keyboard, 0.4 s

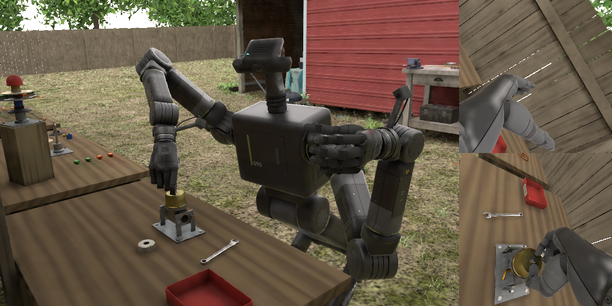R -167 408 1038, 0 100 1, 9 1 -100, 8, tips 17 30 106, 17 64 108, 6 43 74, -10 40 66, -21 39 60. L 145 183 724, -98 -16 6, 6 -1 100, 96, tips 15 12 123, 21 -106 124, 4 -106 125, -13 -107 122, -28 -104 102. Base. Camera 1378, -1 28 96, 100 4 0

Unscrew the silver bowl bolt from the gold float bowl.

R> d1 w2 e35 L> d1 s1
